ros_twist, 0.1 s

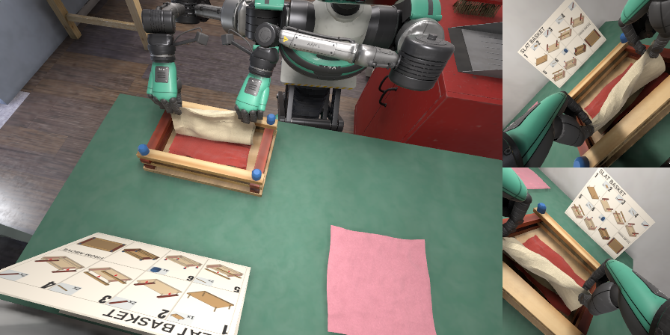R 366 -434 931, -4 2 -100, 100 3 -4, 0, tips 15 37 124, 17 51 124, 6 45 63, -10 43 56, -22 42 51. L 372 -237 925, -4 1 -100, -95 31 5, 0, tips 16 -38 124, 17 -50 124, 7 -45 63, -10 -43 56, -22 -42 51. Base. Camera 845 -183 1511, -48 -4 -88, -10 100 1

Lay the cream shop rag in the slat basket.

right_twist: {linear: {x: 0.002, y: 0.000, z: -0.010}, angular: {x: 0.02, y: 0.06, z: 0.00}}
right_gripper: {position: 0.000}
right_thumb: {thumb_x: 0.000, thumb_y: 0.000, thumb_z: 0.000}
right_index: {index_x: 0.000, index_y: 0.000, index_z: 0.000}
right_middle: {middle_x: 0.000, middle_y: 0.000, middle_z: 0.000}
right_ring: {ring_x: 0.000, ring_y: 0.000, ring_z: 0.000}
right_little: {little_x: 0.000, little_y: 0.000, little_z: 0.000}
left_twist: {linear: {x: -0.001, y: -0.001, z: -0.027}, angular: {x: -0.03, y: 0.07, z: 0.00}}
left_gripper: {position: 0.000}
left_thumb: {thumb_x: 0.000, thumb_y: 0.000, thumb_z: 0.000}
left_index: {index_x: 0.000, index_y: 0.000, index_z: 0.000}
left_middle: {middle_x: 0.000, middle_y: 0.000, middle_z: 0.000}
left_ring: {ring_x: 0.000, ring_y: 0.000, ring_z: 0.000}
left_little: {little_x: 0.000, little_y: 0.000, little_z: 0.000}
cmd_vel: {linear: {x: 0.000, y: 0.000}, angular: {z: 0.00}}
